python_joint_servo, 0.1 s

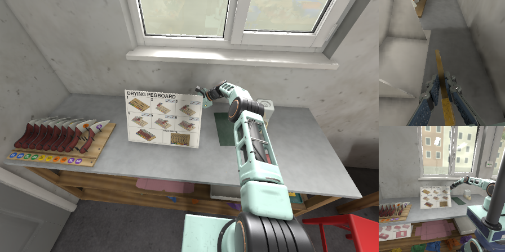R joints 2 85 17 34 35 62 54, 738 238 80, 8 74 -67, 94 16 30, 15. Torso joints 407. Base. Head 6 49. Camera -3 143 761, 66 7 -75, 10 -99 0
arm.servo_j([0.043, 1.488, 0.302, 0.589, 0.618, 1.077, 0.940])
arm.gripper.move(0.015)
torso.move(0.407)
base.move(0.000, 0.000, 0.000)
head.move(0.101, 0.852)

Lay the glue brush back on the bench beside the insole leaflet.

arm.servo_j([0.036, 1.487, 0.312, 0.633, 0.629, 1.014, 0.918])
arm.gripper.move(0.008)
head.move(0.098, 0.850)
